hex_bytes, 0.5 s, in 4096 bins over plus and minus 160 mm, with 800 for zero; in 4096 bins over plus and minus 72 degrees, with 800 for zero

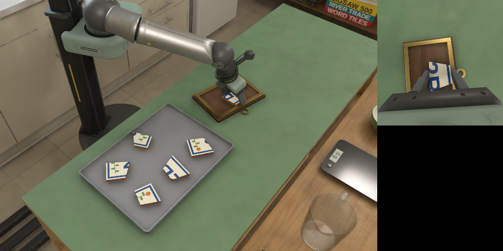R 180 830 878, 33 92 23, 56 0 -83, 55. Camera 864, 2 75 66, 100 -2 0

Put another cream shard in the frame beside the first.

8137FF7B98008008005CA
